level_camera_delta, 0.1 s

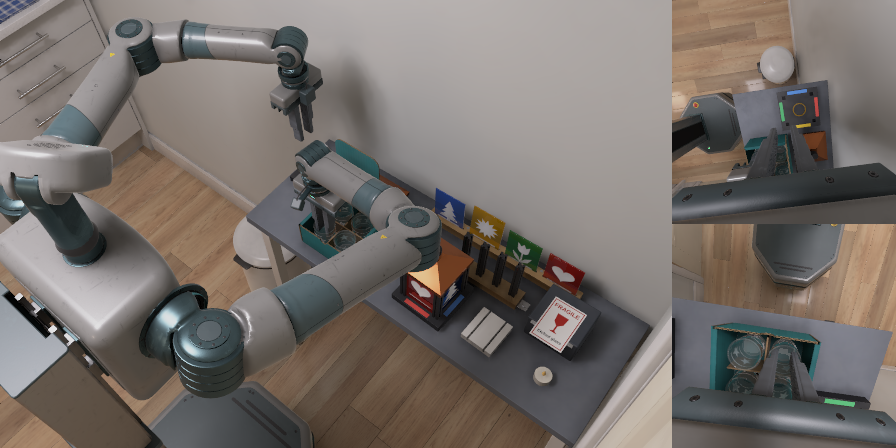R -129 1348 953, 0 100 0, -77 0 64, 22. L -168 1175 1124, 0 100 0, 65 0 76, 24. Base. Camera 1405, -6 81 58, 100 7 0

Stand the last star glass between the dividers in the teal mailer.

R500505500500500500504 L500500500500500500500 B500500500
